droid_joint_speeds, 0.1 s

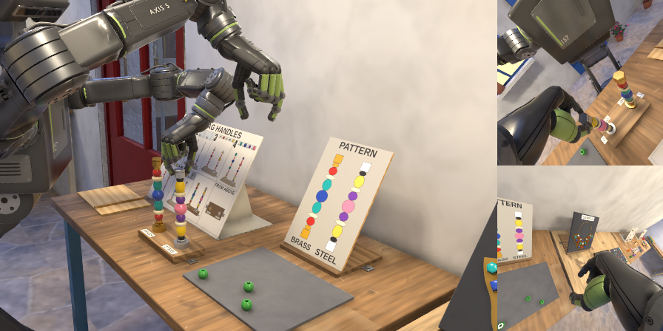R joints 132 53 -104 92 84 -90 57, 519 -329 399, -1 0 -100, 92 -39 -1, 20, tips 15 22 125, 15 72 125, 6 43 73, -10 40 66, -21 39 59. L joints 96 0 -87 68 131 -101 -97, 379 -73 222, 1 0 -100, 99 16 1, 12, tips 21 -28 125, 15 -64 126, 7 -45 63, -10 -43 56, -22 -42 51. Torso joints 381. Base. Camera 365 -1178 547, 15 95 -27, 99 -16 2

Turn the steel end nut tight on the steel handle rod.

[0.00, 0.01, 0.00, 0.01, 0.00, 0.01, 0.01, 0.79, 0.000, 0.000, 0.000, 0.000, 0.000, 0.000, 0.000, 0.000, 0.000, 0.000, 0.000, 0.000, 0.000, 0.000, 0.000, 0.02, 0.72, -0.03, 0.95, -0.13, 1.37, 1.73, 0.75, -0.024, 0.024, 0.004, 0.003, -0.020, 0.003, 0.000, 0.005, 0.031, 0.001, 0.006, 0.020, 0.000, 0.013, 0.028, 0.004, 0.000, 0.000, 0.00]
